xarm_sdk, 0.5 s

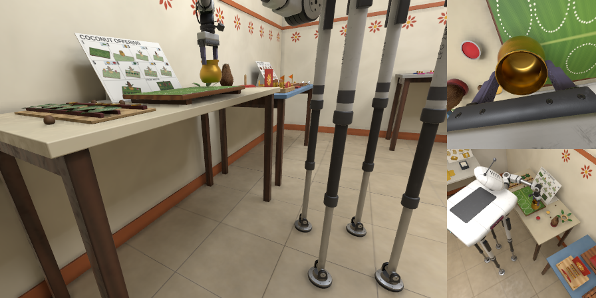R 616 -157 926, -1 0 -100, 40 92 0, 84. Base. Camera 409 907 866, 14 -93 -33, -99 -14 -5
arm.set_servo_cartesian([615.5, -157.3, 926.1, -179.9, -0.3, 156.2])
arm.set_gripper_position(648)
base.move(0.0, 0.0, 0.0)

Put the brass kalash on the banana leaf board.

arm.set_servo_cartesian([701.1, -63.3, 924.0, -180.0, -0.3, 156.3])
arm.set_gripper_position(571)
base.move(-0.1, 0.1, 0.0)
